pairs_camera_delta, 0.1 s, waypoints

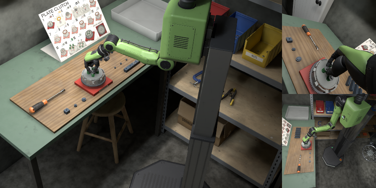R -256 -123 2064, -3 70 71, -98 -18 13, 0, tips 9 37 124, 19 57 125, 7 45 75, -10 41 67. Base. Camera 2317, 4 -73 -69

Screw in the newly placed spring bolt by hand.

position x=+0 y=+2 z=+2 rotation rx=+0.0 ry=+0.1 rz=-0.1 thumb thumb_x=+8 thumb_y=+0 thumb_z=+0 index index_x=-3 index_y=+1 index_z=+0 middle middle_x=+0 middle_y=+0 middle_z=-1 ring ring_x=+0 ring_y=+0 ring_z=-1
